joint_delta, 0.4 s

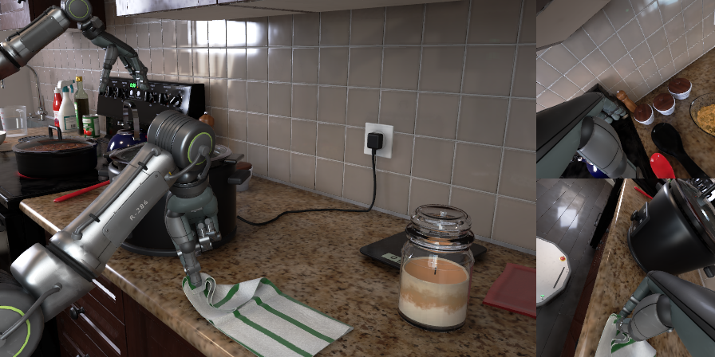R joints 2 2 126 19 -110 -59, 434 -232 41, 3 -31 -95, 41 87 -27, 0, tips 18 44 149, 20 62 150, 7 54 75, -12 51 67, -26 50 61. L joints 34 52 98 48 -91 16, 688 497 307, 0 0 -100, -100 0 0, 114, tips 18 13 147, 25 -124 148, 5 -124 149, -15 -125 145, -33 -123 122. Torso joints 928. Camera 37 -846 403, 66 71 -26, 73 -68 0

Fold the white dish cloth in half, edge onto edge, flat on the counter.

R498493499489500492501t501515496i502487495m500499500r500500500l501499501
